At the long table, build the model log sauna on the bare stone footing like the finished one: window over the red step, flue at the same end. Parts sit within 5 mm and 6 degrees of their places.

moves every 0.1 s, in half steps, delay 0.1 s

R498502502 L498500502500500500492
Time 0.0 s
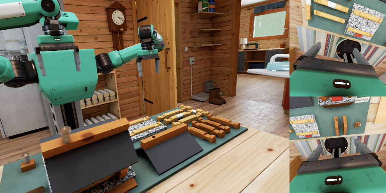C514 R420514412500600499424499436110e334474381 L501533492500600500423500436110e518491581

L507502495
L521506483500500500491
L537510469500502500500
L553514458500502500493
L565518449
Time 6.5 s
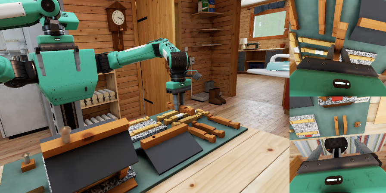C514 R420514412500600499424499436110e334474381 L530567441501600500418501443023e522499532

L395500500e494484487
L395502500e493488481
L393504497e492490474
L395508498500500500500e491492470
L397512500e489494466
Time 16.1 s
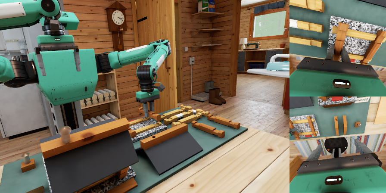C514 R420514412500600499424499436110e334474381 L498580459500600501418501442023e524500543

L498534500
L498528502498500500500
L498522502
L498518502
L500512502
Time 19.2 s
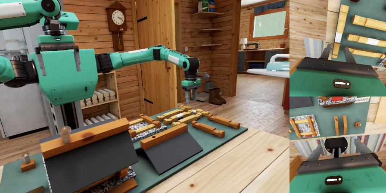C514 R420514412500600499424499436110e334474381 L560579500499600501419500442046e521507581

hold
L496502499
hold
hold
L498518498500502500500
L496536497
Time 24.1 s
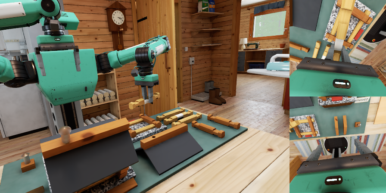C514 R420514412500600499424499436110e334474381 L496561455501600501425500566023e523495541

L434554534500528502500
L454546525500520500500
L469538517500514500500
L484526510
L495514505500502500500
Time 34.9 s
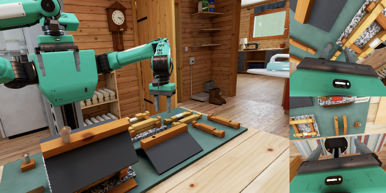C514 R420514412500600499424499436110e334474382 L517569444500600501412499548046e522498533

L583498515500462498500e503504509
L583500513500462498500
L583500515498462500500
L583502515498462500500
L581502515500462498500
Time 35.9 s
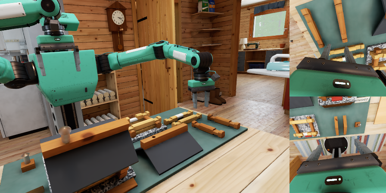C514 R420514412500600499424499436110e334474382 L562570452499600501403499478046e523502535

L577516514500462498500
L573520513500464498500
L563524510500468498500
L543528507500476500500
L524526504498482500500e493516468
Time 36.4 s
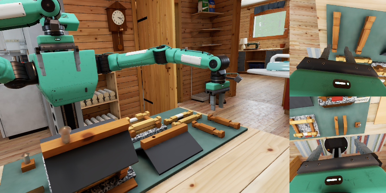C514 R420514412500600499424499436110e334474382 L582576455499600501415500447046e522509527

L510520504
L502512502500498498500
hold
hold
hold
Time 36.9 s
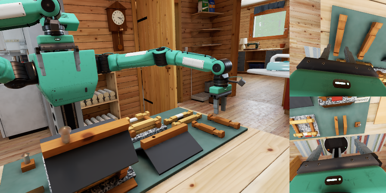C514 R420514412500600499424499436110e334474382 L584580456499600501418500443046e522512523

hold
L496518501
L496536501
L495548503
L496546501
L496540501
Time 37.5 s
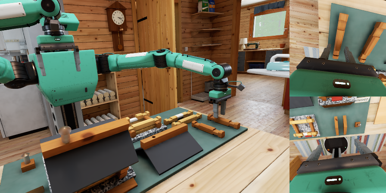C514 R420514412500600499424499436110e334474382 L584586456500600501418500443046e522515523

L498530502
L498518502
L498508502
L498502500
L498502502500500500460
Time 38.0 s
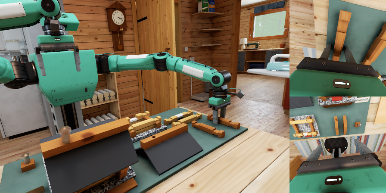C514 R420514412500600499424499436110e334474382 L583593456500600501418500443046e522519522

L498500502500500500460
L498500502500500500463
hold
hold
hold
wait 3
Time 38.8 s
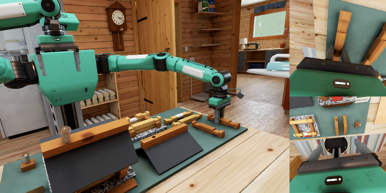C514 R420514412500600499424499436110e334474382 L584593456499600501418500443023e521519522

L498482502
L493462503
L479442505e504458523
L463432506e507446535
L440434507
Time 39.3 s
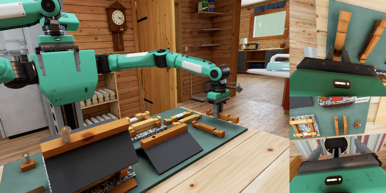C514 R420514412500600499424499436110e334474382 L581584456500600501418500443023e522514525

L422446508500500500500
L411456510
L405464511
L403472511
L401478511e499474534
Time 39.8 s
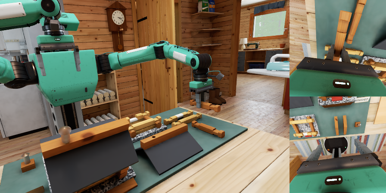C514 R420514412500600499424499436110e334474382 L559571458501600500418501443023e524502541

L399482510e498476528
L399484510e498484524
L399488510e498484516
L399490510
L399494510
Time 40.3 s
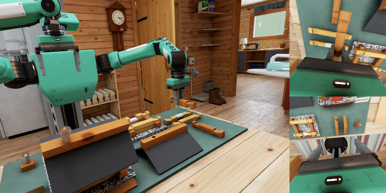C514 R420514412500600499424499436110e334474382 L533567460501600500418501443023e524496550

L399496510
L399502510
L399506510e497488491
L405512509500502502500e497488483
L418516509
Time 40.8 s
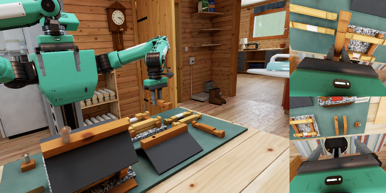C514 R420514412500600499424499436110e334474382 L506567462501600500418501443023e523494551

L440524507
L463526504
L481522503
L494514501
hold
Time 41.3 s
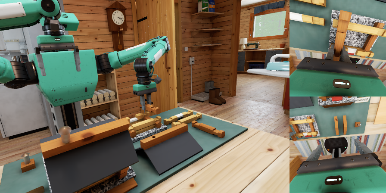C514 R420514412500600499424499436110e334474382 L495572463500600500418500443023e523494548

hold
L500500502
hold
L500502502
L500516502500500498500
L500532502
L498534500
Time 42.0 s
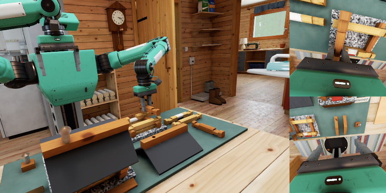C514 R420514412500600499424499436110e334474382 L495575463501600500418501443023e523495547

L498528500
L500522502
L500518502e501502496
L500514502e499498494
L498510502498500500523
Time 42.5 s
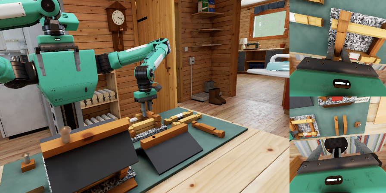C514 R420514412500600499424499436110e334474382 L495581463501600500418501443023e524498546

hold
hold
hold
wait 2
L500482502
L502460500
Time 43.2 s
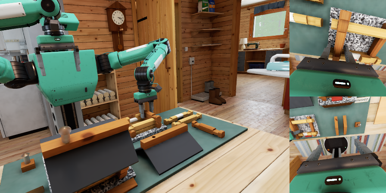C514 R420514412500600499424499436110e334474382 L495582463501600500418500443046e524498546

L511438494
L528430486
L557444474e493478493
L581462462
L594480458
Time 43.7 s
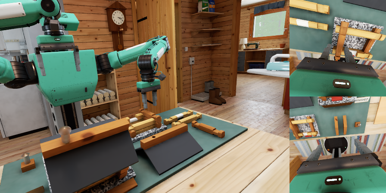C514 R420514412500600499424499436110e334474382 L502567460501600500418500443046e523493548

L598492457
L598502457e499510457
L596508456500498498500e496508451
L596514456500498498500e495512444
L596520456
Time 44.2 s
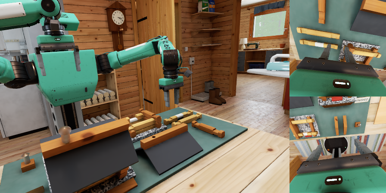C514 R420514412500600499424499436110e334474382 L528565449500600500418500443046e523495540

L596524456
L596530456
L585534461
L574538467
L550540476e483532439
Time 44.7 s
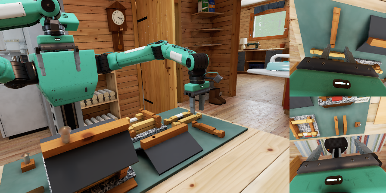C514 R420514412500600499424499436110e334474382 L554571438499600501418500443046e521503523

L529538484
L511526494500500498500
L504516501
hold
L498504502
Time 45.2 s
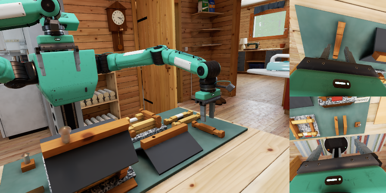C514 R420514412500600499424499436110e334474382 L562579434500600501418500443046e518509514

hold
hold
L498518500
L498536500
L496548501500500502500
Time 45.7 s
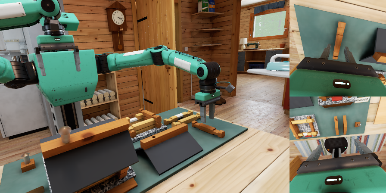C514 R420514412500600499424499436110e334474382 L562581434500600501418501443046e518510514

L498548502
L498540502
L498530502
L498518502
L498510502
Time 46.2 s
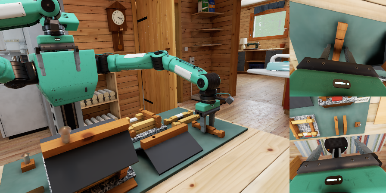C514 R420514412500600499424499436110e334474382 L562592434499600501418500443046e518516513

hold
hold
L498500502500500500460
L498500502500500500460
L498500502500500500460
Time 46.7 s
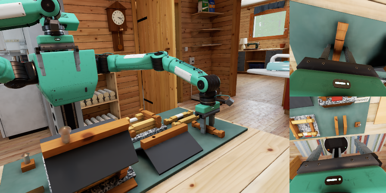C514 R420514412500600499424499436110e334474382 L562593434499600501418500443043e518517513

L500500502498500498477
hold
L500502502500500500500
L498502502
hold
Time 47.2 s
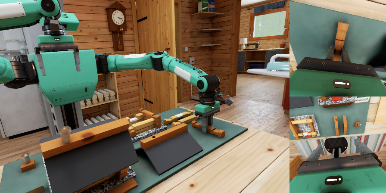C514 R420514412500600499424499436110e334474382 L562593434500600501418500443023e518517513

hold
L498482502e497484495
L496460501
L484436501
L469424505
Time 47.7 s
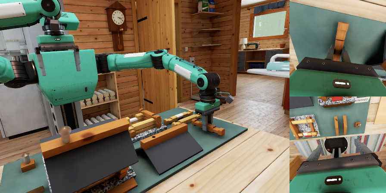C514 R420514412500600499424499436110e334474382 L562589434500600500418500443023e518514513

L444422505
L424430506e503446533
L410444508
L401456509
L397468508
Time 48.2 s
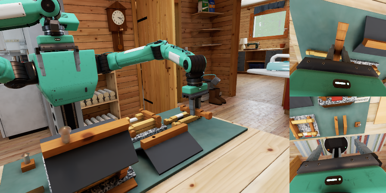C514 R420514412500600499424499436110e334474382 L546571435500600500418500443023e520501523

L396476508e498474512
L392482507e495472505
L391486509e494476499
L391492509e493480495
L389496509
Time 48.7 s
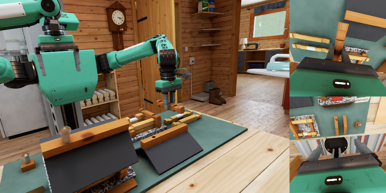C514 R420514412500600499424499436110e334474382 L519564437500600500418500443023e520493527

L391500509
L391504509
L394508508e487486470
L394512508e484488463
L399520508e482490461
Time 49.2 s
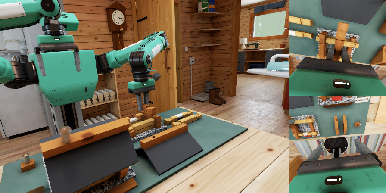C514 R420514412500600499424499436110e334474382 L490564438500600500418500443023e517489523

L414526509e484498461
L438528506
L461532504
L483524503
L493514503
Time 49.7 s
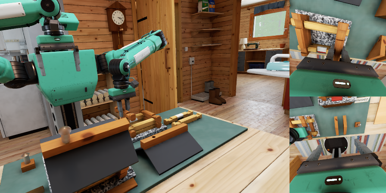C514 R420514412500600499424499436110e334474382 L470571439500600500418500443023e514489515

L500506502
hold
hold
hold
L500516502
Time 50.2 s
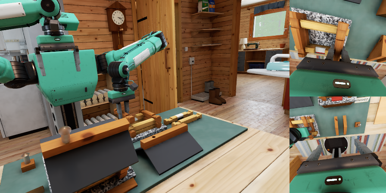C514 R420514412500600499424499436110e334474382 L469572439500600500418500443023e514490514

L500532500500502500500
L500536500
L498528502
L498522502
L500518502
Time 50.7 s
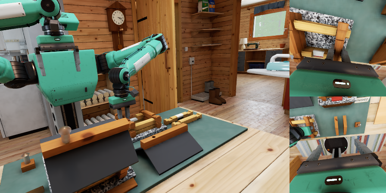C514 R420514412500600499424499436110e334474382 L469579439500600501418500443023e515493513

L500514502
L500510502500500500523
hold
hold
hold
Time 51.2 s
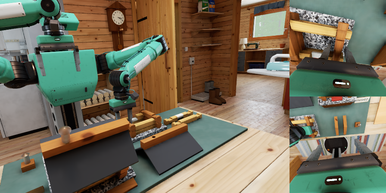C514 R420514412500600499424499436110e334474382 L470582439500600501418500443046e515495512

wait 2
L498482502
L500460502500502498500e495474505
L504442503500510500500e496466514
L508434503500520500500
L525436508500530500500
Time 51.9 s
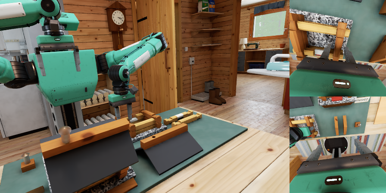C514 R420514412500600499424499436110e334474382 L470574439500600501416501446046e514490514

L542444515500536500500
L558456517500538500500
L568468521500538500500
L572482521500536500500e515506545
L574492522500538500500e514508543
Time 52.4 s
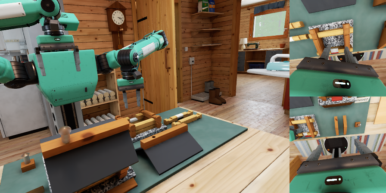C514 R420514412500600499424499436110e334474382 L482560443500600500403500476046e518488526

L574498522500538498500e514514541
L575504522500538498500e514518539
L575508522500538500500e512518536
L575510522500538500500
L574514522500538498500
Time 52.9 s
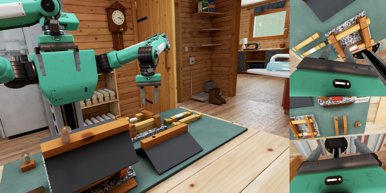C514 R420514412500600499424499436110e334474382 L502560449500600500401500511046e522492538

L574516522500538498500
L574520522500538500500
L572520521500538500500e505516519
L570524521500538498500e504514515
L570526519500538498500e504518513
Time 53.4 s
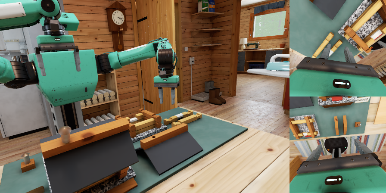C514 R420514412500600499424499436110e334474382 L522564455499600501411499545046e524498546

L568530519500538500500e504520511
L566534518500538500500e504522511
L560538520500536498500e504520503
L550538514498532498500
L533534509498526500500
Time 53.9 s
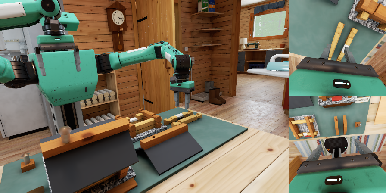C514 R420514412500600499424499436110e334474382 L541573460500600501431499573046e525503549

L519530507500518500500
L506522503
L500514500500502498500
hold
L498502502
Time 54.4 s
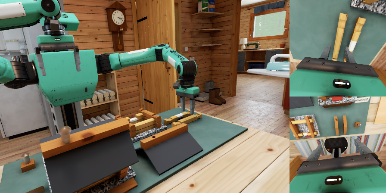C514 R420514412500600499424499436110e334474382 L546579461500600501442499582046e525507549

hold
hold
L498518502
L496536501500502500500
L498548502
L498548500
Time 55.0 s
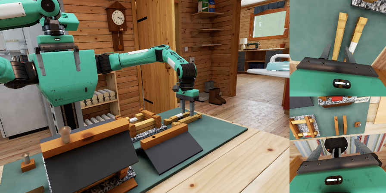C514 R420514412500600499424499436110e334474382 L546583462500600501443499582046e526508549

L498540502e500508488
L498528500e500506490
L498516500e500504490
L498512502e501508496
Le500506498
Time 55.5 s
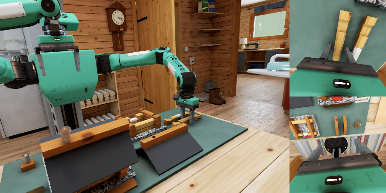C514 R420514412500600499424499436110e334475382 L546593461500600501443499582046e526511547

hold
hold
L498498500500500500460
L498500502500500500460
L498500500500500500460
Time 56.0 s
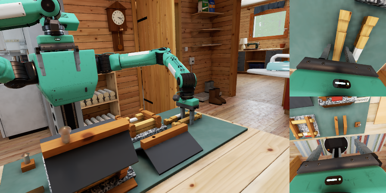C514 R420514412500600499424499436110e334474382 L546593461500600501443499582046e526512547

L498500500500500500474
hold
hold
hold
L500500502
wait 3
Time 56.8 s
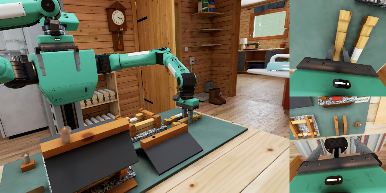C514 R420514412500600499424499436110e334474382 L546593461500600501443499582023e526512547

L498482500
L496462497
L490444486e497476491
L480436471e495470479
L467436452e492466458
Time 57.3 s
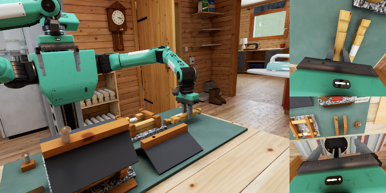C514 R420514412500600499424499436110e334474382 L545584459500600501443499582023e526509547

L454444442
L443450436
L435458439
L425466448e487480453
L416472456e486478457
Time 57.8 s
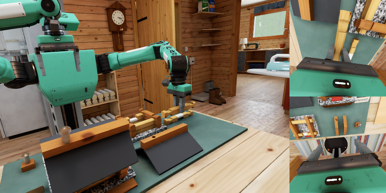C514 R420514412500600499424499436110e334474382 L531571443500600501443499582023e523503535

L410476466e488482464
L409480476e487482466
L407486489e490486474
L405492499e491486480
L409498510e494490487
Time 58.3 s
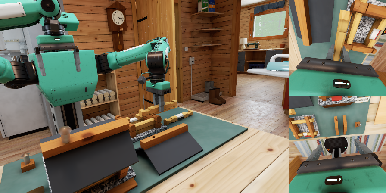C514 R420514412500600499424499436110e334474382 L507565436500600501443499582023e520497526

L418506518e495492491
L438514519
L461520514500500500500
L483518507
L495512503
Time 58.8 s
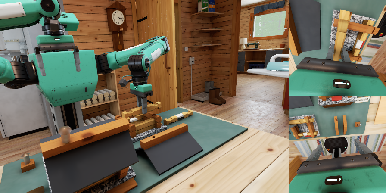C514 R420514412500600499424499436110e334474382 L491568439501600501443500582023e520496524

hold
L500502502
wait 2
L498516502
L496530501
L496534501
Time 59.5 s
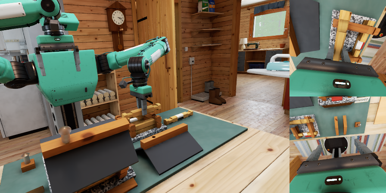C514 R420514412500600499424499436110e334474382 L491570439500600501443500582023e520497524

L498528502
L498522502
L500518502
L500514502
L500510502500498500523
